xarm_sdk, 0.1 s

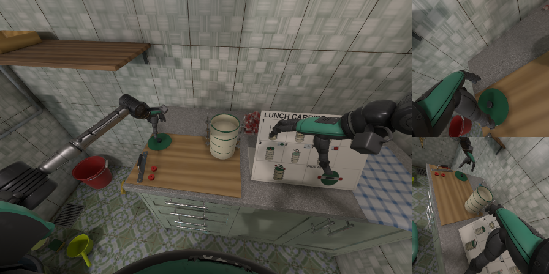R 376 -198 1182, 0 0 -100, 73 68 0, 96, tips 15 -33 109, 21 126 110, 3 127 111, -13 127 108, -30 122 87. L 585 309 1032, 1 -2 -100, -100 -6 -1, 96, tips 15 12 123, 24 -105 125, 6 -105 125, -10 -40 66, -22 -39 60. Base. Head 8 45. Camera 81 11 1507, 70 10 -71, 14 -99 0
right.set_servo_cartesian([376.2, -198.3, 1182.4, -180.0, 0.2, 132.9])
right.set_gripper_position(850)
right.move_thumb(15.0, -33.2, 109.2)
right.move_index(20.8, 126.0, 110.4)
right.move_middle(3.5, 126.7, 111.4)
right.move_ring(-12.7, 127.3, 107.7)
right.move_little(-29.8, 122.3, 86.8)
left.set_servo_cartesian([584.6, 309.3, 1031.5, -179.4, -0.9, -86.8])
left.set_gripper_position(850)
left.move_thumb(15.0, 11.7, 123.2)
left.move_index(23.5, -105.1, 124.5)
left.move_middle(6.4, -105.5, 125.3)
left.move_ring(-9.8, -40.3, 65.9)
left.move_little(-21.6, -38.7, 60.1)
base.move(0.0, 0.0, 0.0)
head.move(8.1, 44.9)

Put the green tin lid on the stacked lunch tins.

right.move_thumb(15.4, -32.7, 110.1)
right.move_index(20.8, 126.6, 109.7)
right.move_middle(3.5, 126.8, 111.4)
right.move_little(-30.0, 122.5, 86.6)
left.set_servo_cartesian([584.2, 312.2, 1022.1, -179.5, -0.9, -86.8])
left.set_gripper_position(812)
left.move_thumb(15.1, 5.0, 124.7)
left.move_index(23.5, -99.6, 125.5)
left.move_middle(6.4, -98.9, 125.3)
left.move_ring(-9.8, -40.4, 65.8)
left.move_little(-21.4, -38.7, 59.9)
